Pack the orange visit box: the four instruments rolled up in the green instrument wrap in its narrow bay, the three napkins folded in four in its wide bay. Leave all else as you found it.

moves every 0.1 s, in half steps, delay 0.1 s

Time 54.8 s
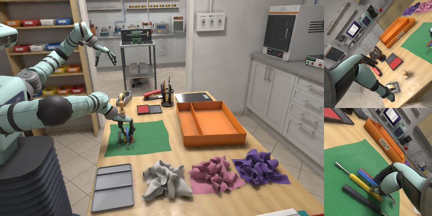C525 R456627467506600501599494511009t512526605i517548606m503549605e419562392 L420562542500600500401500486081t513510603i518411604m503410605e344553578

Rt500497500i500503500m500503500
Rt500495500i500507500m500506500
Rt501495500i500509500m500507500
Rt501497499
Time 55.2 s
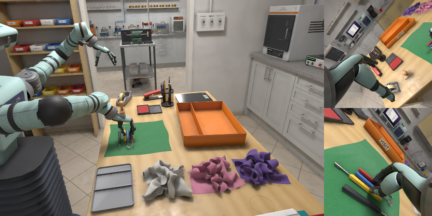C525 R456627467506600501599494511014t512524605i517550606m503551605e419562392 L420562542500600500401500486081t513510603i518411604m503410605e344553578

hold
Rt501500500
Ri500500499
hold
Rt500501500
hold
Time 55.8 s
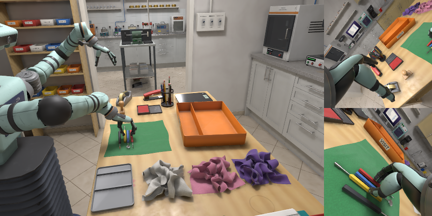C525 R456627467506600501599494511024t513521605i517558605m503558605e419562392 L420562542500600500401500486081t513510603i518411604m503410605e344553578

hold
R498490497 L500512486t500495501i500505501m500506500
R498484497 L502530473500502500500t500489501i500511501m500511500
R497476495 L506548461501504497500t500489501i500512501m500512500
R496472493500498500500 L508560450501506497500t500488500i500511500m500512500
